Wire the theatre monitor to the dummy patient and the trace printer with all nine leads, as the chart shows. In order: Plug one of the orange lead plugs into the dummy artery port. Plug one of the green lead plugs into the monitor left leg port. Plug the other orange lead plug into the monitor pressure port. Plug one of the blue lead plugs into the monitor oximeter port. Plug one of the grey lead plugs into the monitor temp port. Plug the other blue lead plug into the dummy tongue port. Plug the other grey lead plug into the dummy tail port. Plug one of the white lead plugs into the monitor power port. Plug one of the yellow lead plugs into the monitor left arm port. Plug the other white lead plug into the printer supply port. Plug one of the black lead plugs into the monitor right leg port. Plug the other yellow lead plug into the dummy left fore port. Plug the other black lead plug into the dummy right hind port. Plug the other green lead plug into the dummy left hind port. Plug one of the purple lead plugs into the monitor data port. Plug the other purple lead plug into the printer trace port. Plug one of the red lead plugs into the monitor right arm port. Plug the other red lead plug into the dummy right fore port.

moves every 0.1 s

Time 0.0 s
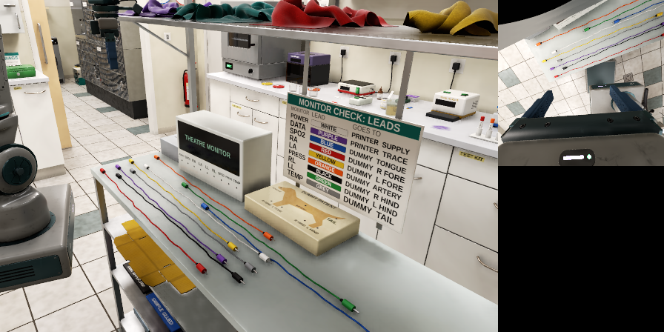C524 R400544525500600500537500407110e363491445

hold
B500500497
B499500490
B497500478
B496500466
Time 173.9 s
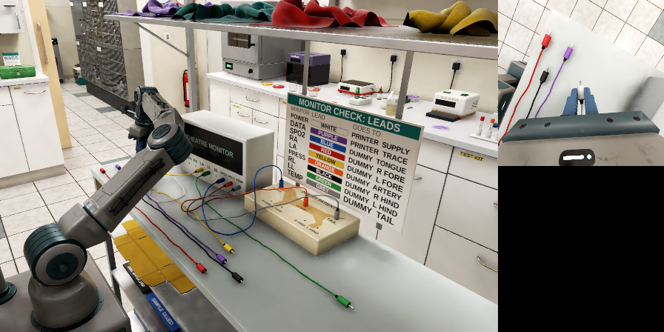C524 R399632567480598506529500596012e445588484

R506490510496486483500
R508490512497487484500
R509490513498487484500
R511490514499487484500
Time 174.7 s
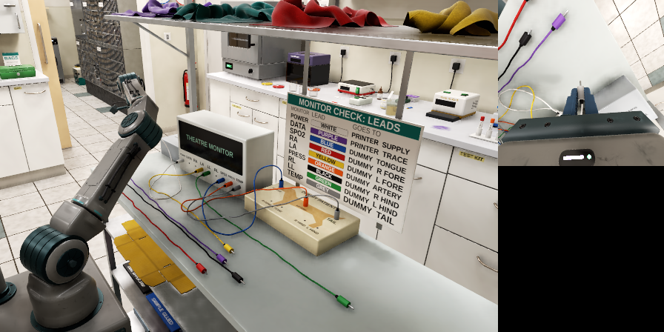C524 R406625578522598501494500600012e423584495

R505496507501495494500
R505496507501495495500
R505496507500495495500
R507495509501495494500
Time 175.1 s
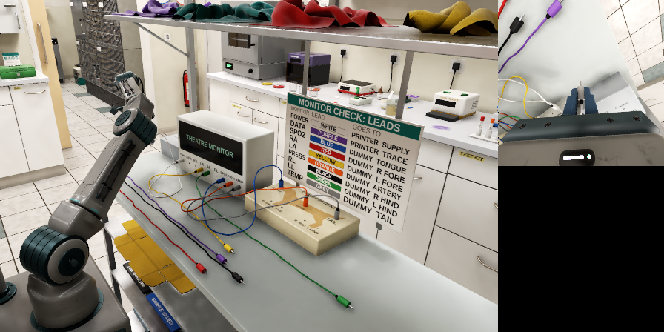C524 R409623581529596504488500599012e419583496

R511493515502492490500
R516490521503488486500
R520489526504487484500
R522489530505486484500
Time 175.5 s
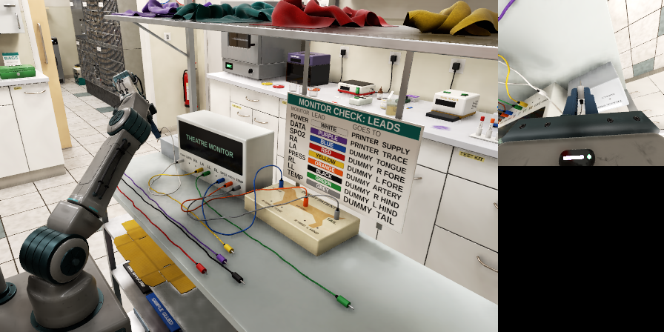C524 R414620588544589512474500596012e414583498

R524489533506486484500
R527490535506487485500
R528492537507488486500e497512508
R527496535507489488500
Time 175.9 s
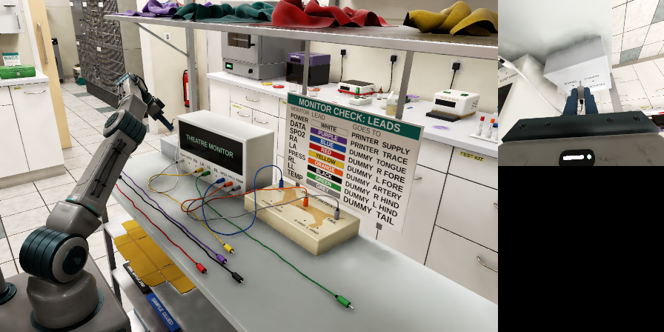C524 R423616600556579525459501591012e411586502

R520502527505492492500
R513505518503495495500
R506505509
R503502503501499499500
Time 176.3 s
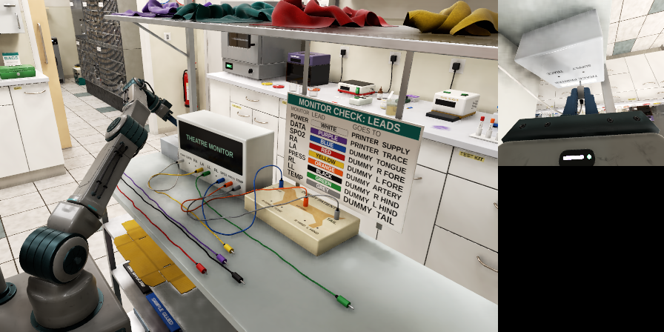C524 R431617610561571535450501587012e411590504

R500500499
hold
hold
R506501507
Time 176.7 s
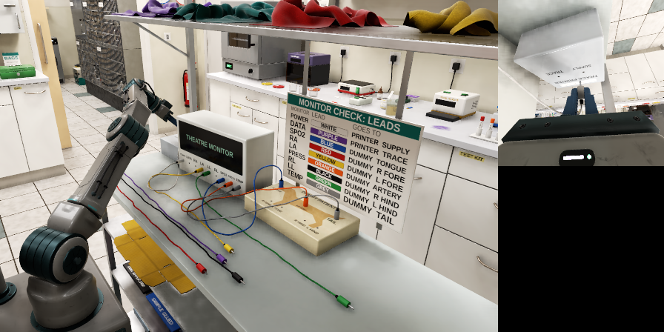C524 R431617610561570536450500586012e411590503

R511503514
R513504517
R511503514
R507501508501500500500
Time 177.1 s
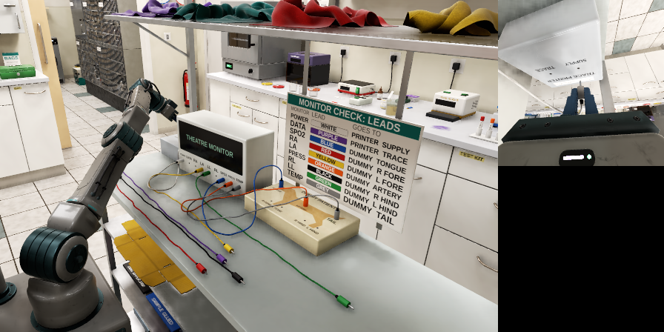C524 R435618615561571535450500586012e404598509

hold
hold
hold
hold
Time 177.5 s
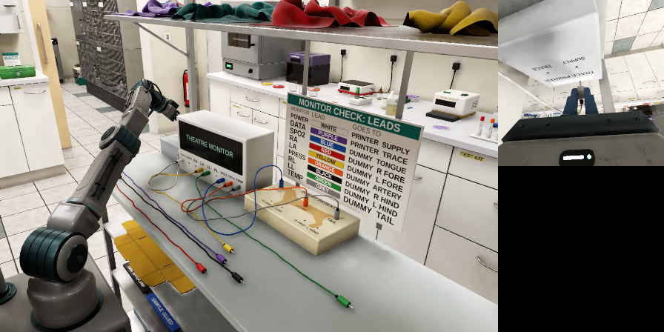C524 R436619616561571536450500586012e403599510

R501498504
Re460526514
hold
R501500500
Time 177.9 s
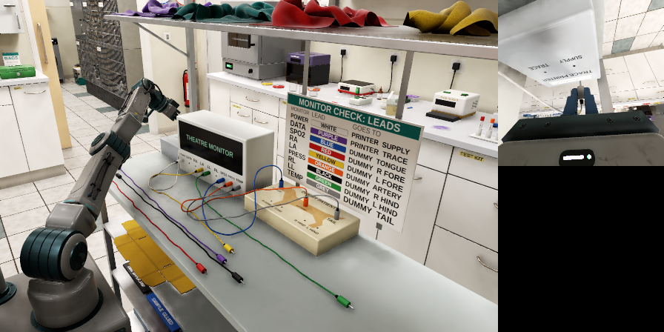C524 R436618617561571536450500586012e393605513

hold
hold
hold
hold
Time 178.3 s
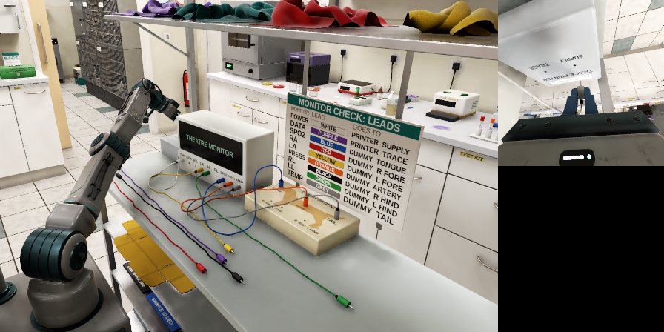C524 R437618617561571536450500586012e393606513

R497499499e521485493
R494499494e541471485
R493498490
R492500489
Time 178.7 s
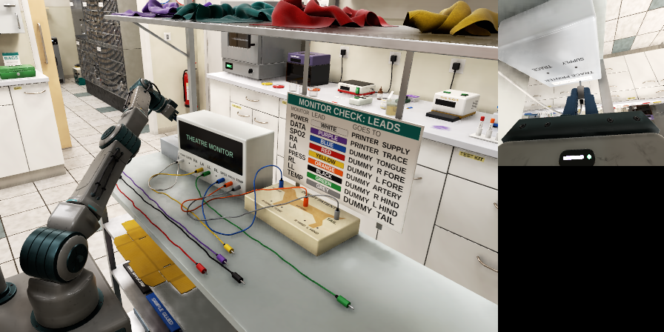C524 R435618615562570536450500587012e404597509

R490501490
R492500490
R495500493
hold
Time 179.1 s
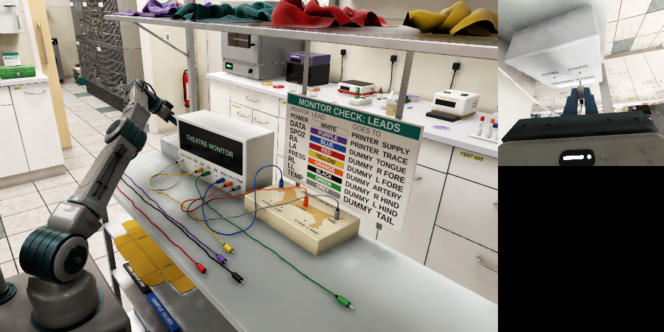C524 R431618612561570536450500586012e409592505

hold
hold
R499500500
R499501500500500499500
R498502499500500498500
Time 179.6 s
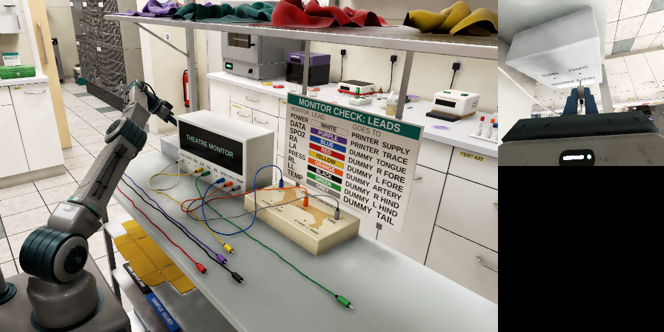C524 R431619612562570536450500586012e409592505

R497504499
R497504499501500499500
R498505499501500499500
R499505499
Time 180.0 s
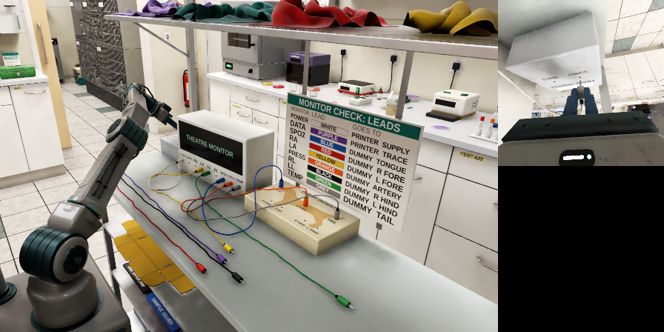C524 R430621612563569536450500586012e410591505

R500506499
R500506500
R500506500
R500506500
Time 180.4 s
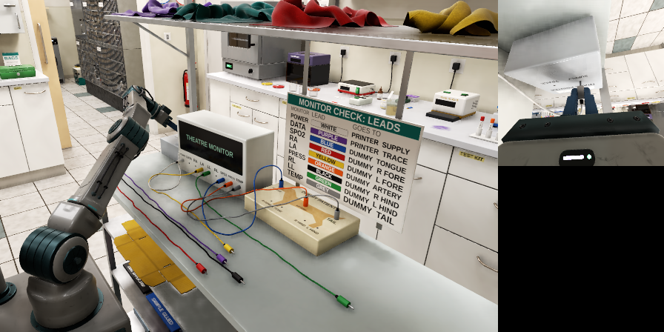C524 R430623612563568537450500587012e411592505

R500507500
R500509500
R499509500
R499509500
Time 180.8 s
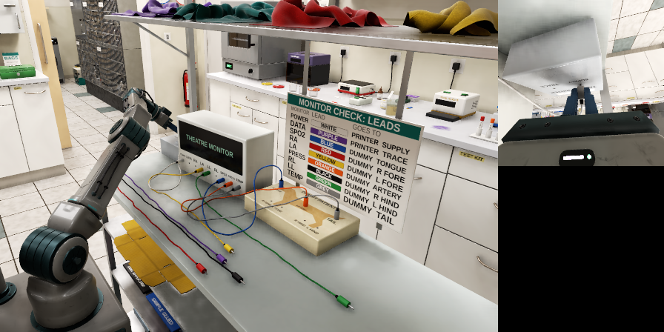C524 R430624612564568537450500586012e412592504

R499510500
R499512500
R500514500
R500514500
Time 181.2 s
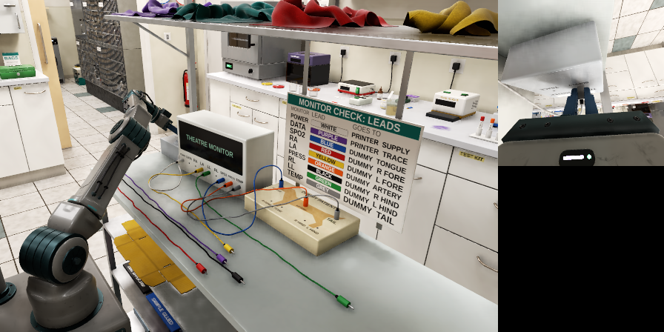C524 R430626612564567537450500586012e413592504

R499514500
R499517500
R500501500498500501500
hold
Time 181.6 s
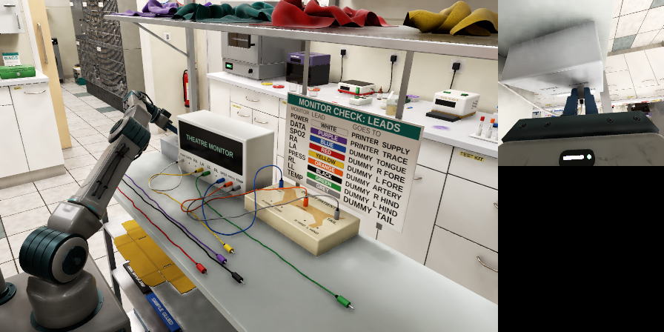C524 R430626612564567537450500586012e413591504

hold
hold
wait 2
R499503500499500501500
hold
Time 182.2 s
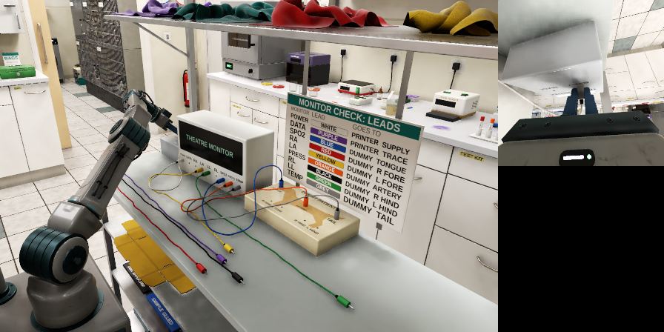C524 R430626612564568537450500586012e412592504

hold
R499501499
R499499499
hold
hold
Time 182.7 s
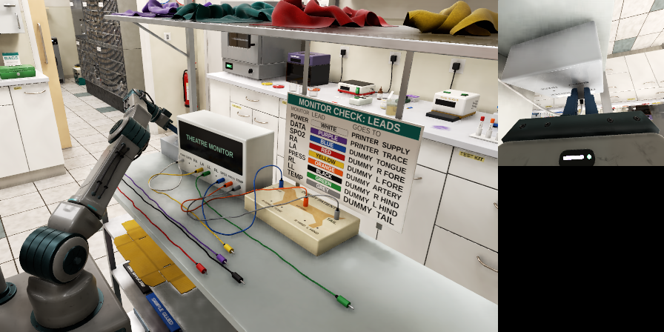C524 R430626612563568537450500586012e412592504

R499499499500500500510
hold
hold
hold
R499498499
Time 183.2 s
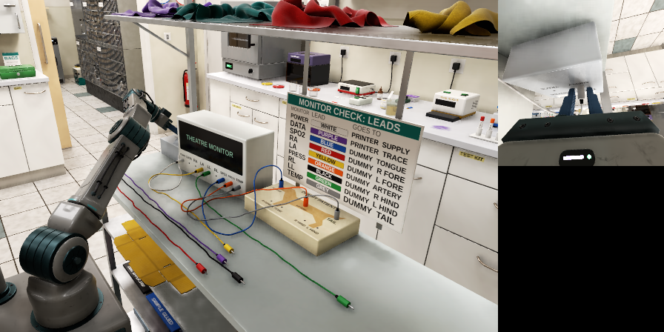C524 R430626612563568537450500586022e412591504

R492491495
R485483490499501501500
R479483482497505505500
R478490475495510510497
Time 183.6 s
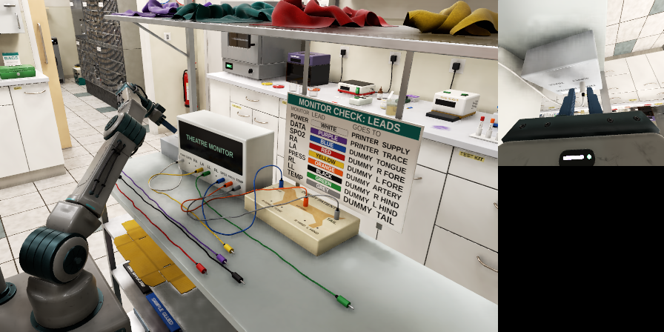C524 R423620607562572532453500588022e410588503

R476500468494513513500
R473506462494514514500e505492494
R471511457494515514500e512491491
R471511455495515514500e515489488
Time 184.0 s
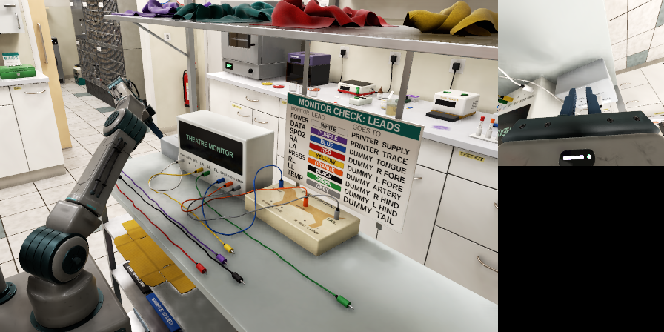C524 R413623591551584515471500596019e411584500

R471510456496515514500e516488486
R473510460496514514500
R481507470497511512500
R488505481498508509500
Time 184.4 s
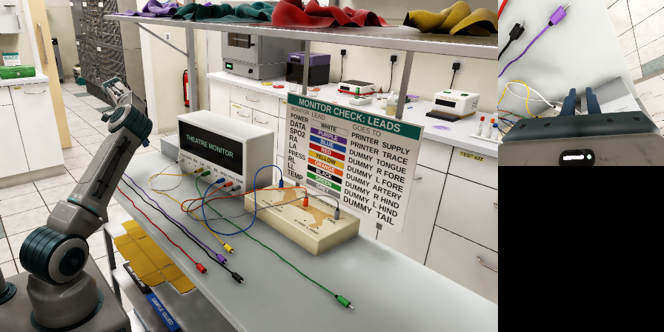C524 R403626577538592505488500599019e417580495

R492503487499506506500
R492503489499505505500
R492503489500505505500
R493503488500505506500
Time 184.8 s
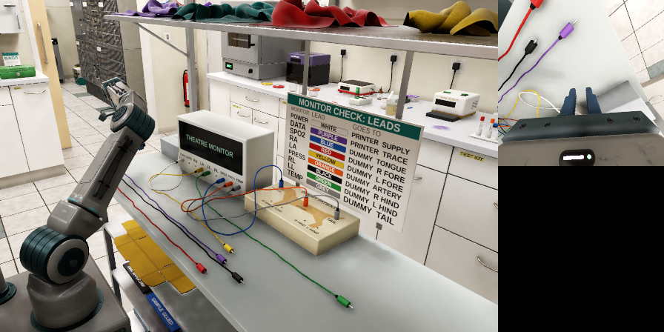C524 R400627573531595502495500600019e419578493

R489504482500508509500
R485505477500512513500e518497488
R484505475500514515500e522498486
R485505476501514515500e524497484
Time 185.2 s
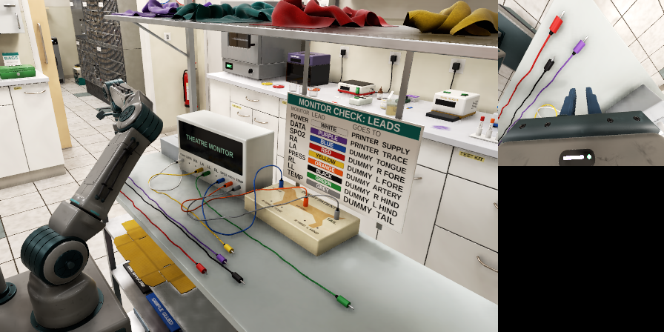C524 R394629564515599499511500599019e426577488

R486504478502514515500
R488504480503515515500
R490504483503515515500
R490504485504514515500
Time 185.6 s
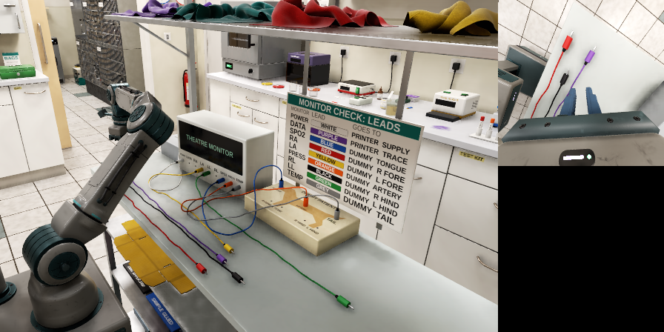C524 R389631557494600502531500595019e435575480

R491504486505514514500
R493504487506514514500
R493503489506514514500
R494504490507514514500e522501474
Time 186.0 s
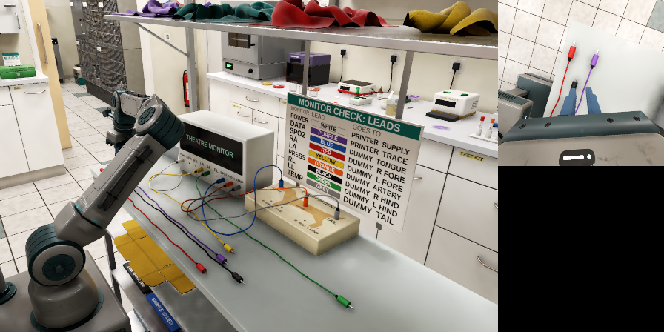C524 R386632552477596513549500587019e444573469

R495504491507514513500e520501473
R496505492508514512500e518500472
R496505494509514512500
R497506496510514511500
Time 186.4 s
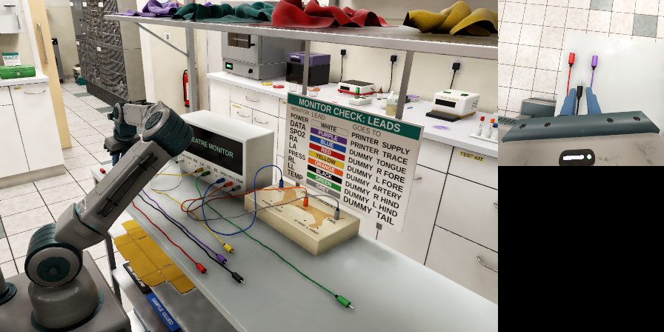C524 R384634549467590528564500577019e451573458

R498509498509513510500
R498511499508511508500
R499508500505507505500
hold
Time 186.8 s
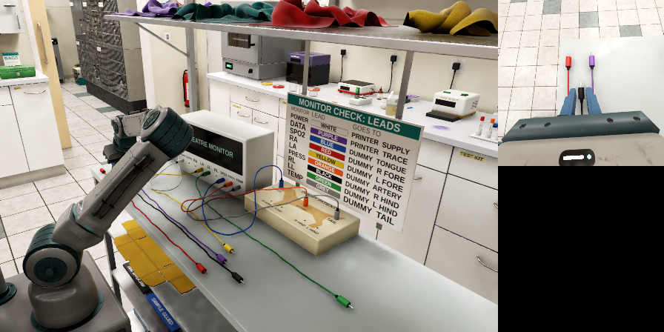C524 R384637549462582543575500566019e452570451

R500500500
hold
hold
R500501500
R499503500
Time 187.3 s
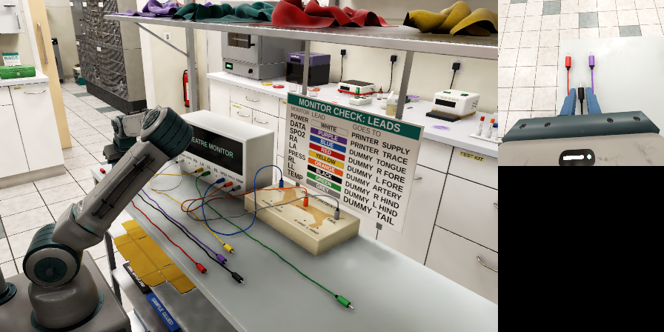C524 R384637549462582543575500566019e452570451

R499506500500501501500
R499506500
R500506500500501500500
R500506500
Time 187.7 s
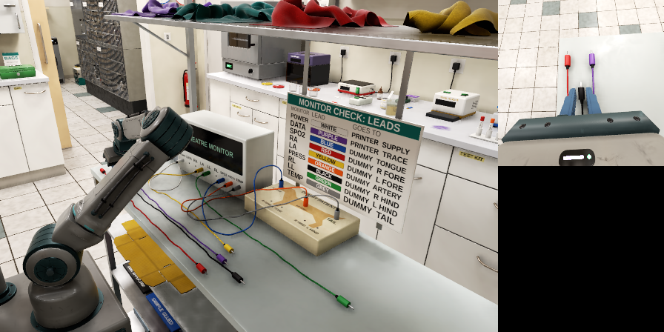C524 R383640549462582544576500565019e452570451

R500506500500501500500
R500506500
R500506500
R500506500
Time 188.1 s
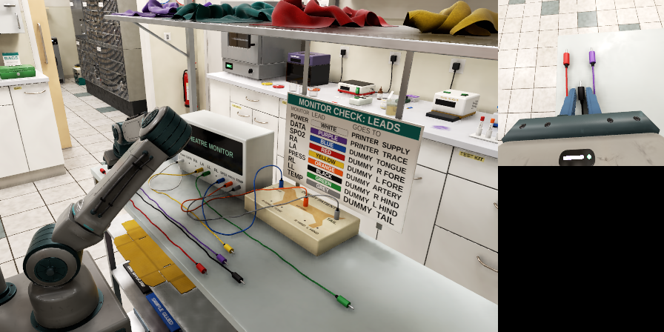C524 R383642549462582544576500565019e451570452

R500506500
R500506499
R500506499
R500506500
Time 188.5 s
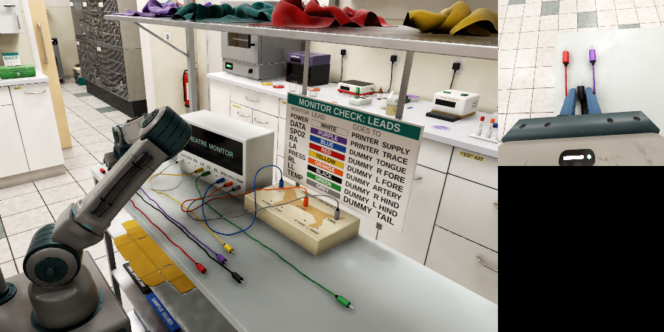C524 R383644549462581544576500565019e451570452

R500500500
hold
hold
hold
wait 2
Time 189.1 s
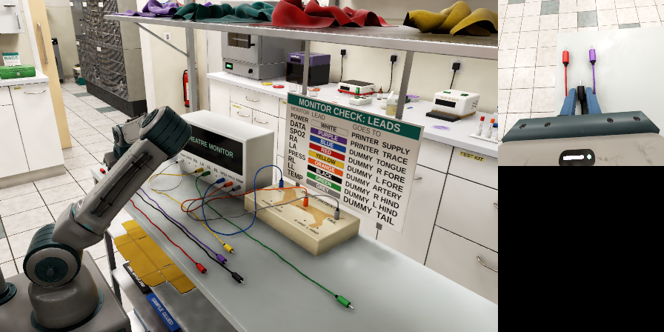C524 R383644549462582544576500565019e451570452

R500500500500500500481
hold
hold
hold
R501493500500501500500
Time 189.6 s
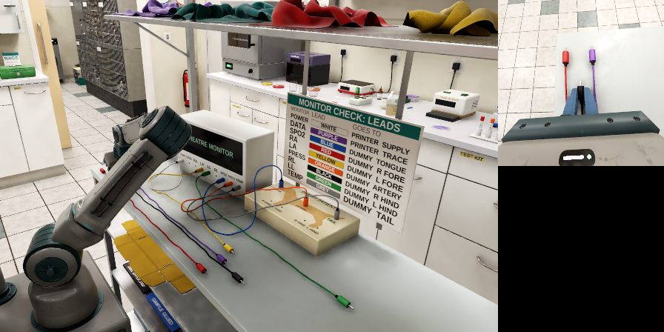C524 R383644549462582544576500565012e451570452

R502481500500502500500
R506466500500506500500
R512455500500512500500
R519450499500516500500
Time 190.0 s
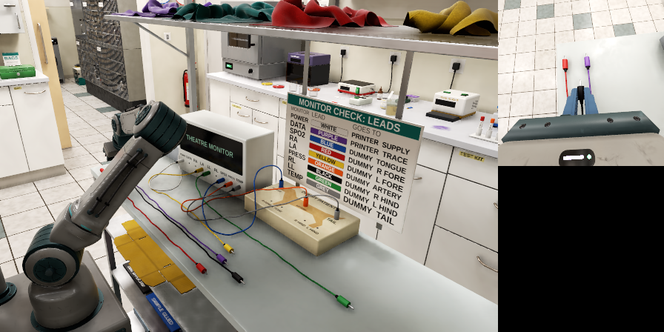C524 R386632549466582547582500558012e448565446

R526450497500519500500e482477468
R533455496500520500500e483480468
R537460494500520500500e483483469
R542467492500520500500e483485469
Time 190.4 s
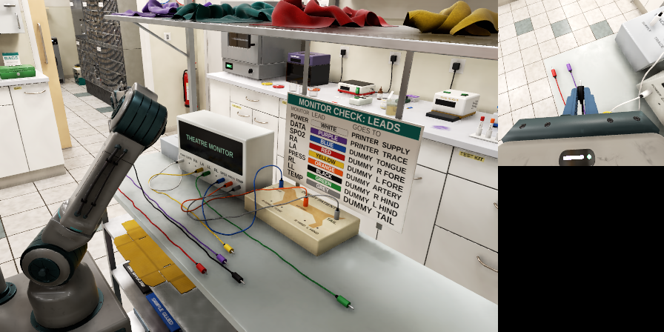C524 R398613547480582554594500534012e441556433

R547472490500521499500e485488470
R551479487500521499500
R554485485500521500500
R556493483500520500500
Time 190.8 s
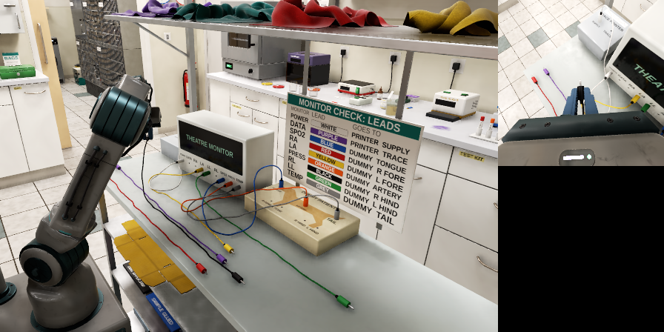C524 R418604542497582558600500506012e436552421

R557500482500520500500
R556508480500520499500
R555516479500521499500
R551523479500521500500
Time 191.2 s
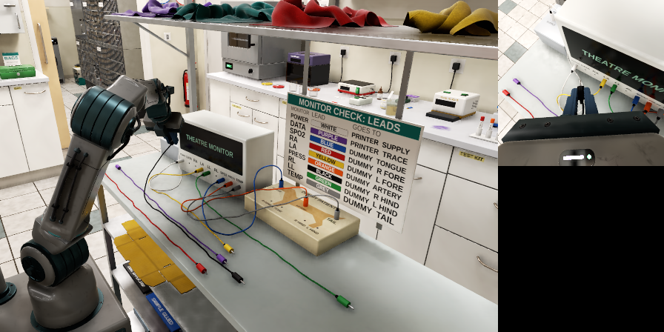C524 R441607534513581557597500478012e431550413

R546528480499521500500
R540532481500521500500
R534536482500521499500
R529538485500520499500e473489522
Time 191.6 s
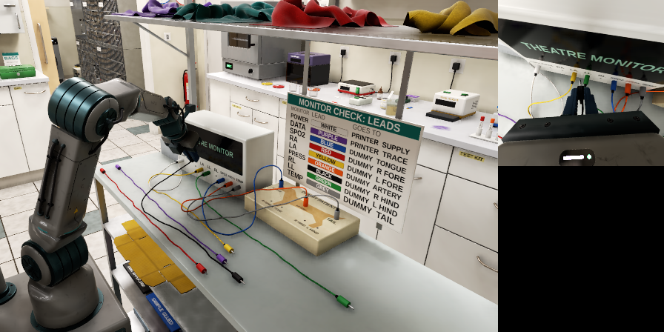C524 R458619526528582550587501450012e422546414

R523538489499519500500
R517533493500516500500
R512525498500512499500
R507516500500507499500
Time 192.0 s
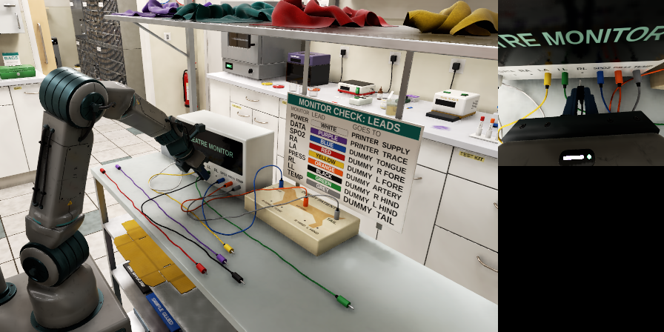C524 R465633523539582542574500432012e415543425

hold
R501502500500501500500
hold
hold
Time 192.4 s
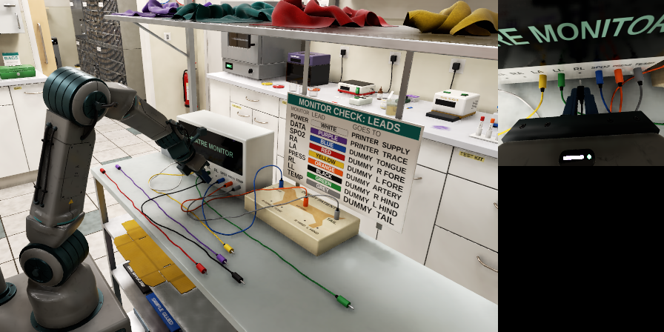C524 R466635523540582541572500430012e415544427

hold
R500499500
R502499501
R503498503
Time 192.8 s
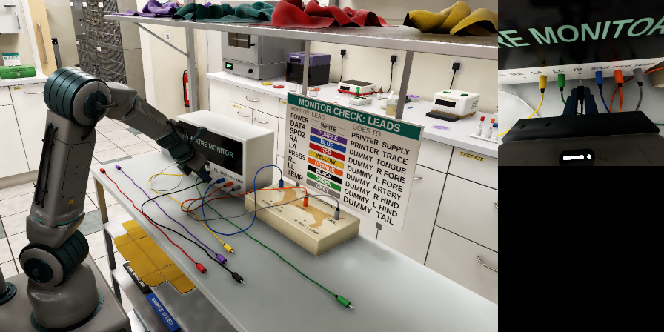C524 R467635524540582541572500430012e415544427

R504498504
R504498504
R505499504
R505499504
